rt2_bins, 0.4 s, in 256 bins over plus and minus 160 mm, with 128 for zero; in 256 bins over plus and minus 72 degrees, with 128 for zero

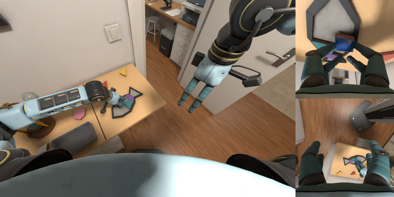R 317 -155 301, 0 0 -100, -78 63 0, 112, tips 19 -66 131, 19 66 131, -19 66 131, -19 -66 131. L 428 188 45, 36 -13 -92, 37 93 1, 38, tips 19 27 131, 19 -27 131, -19 -13 128, -19 13 128. Base. Camera 122 2 572, 52 1 -85, 3 -100 0

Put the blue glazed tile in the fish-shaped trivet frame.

0 128 128 128 128 128 128 0 128 128 128 128 128 128 128 128 128 128 128 128 128 128 123 128 128 128 203 128 128 128 128 128 128 128 128 128 128 128 128 128 128 128
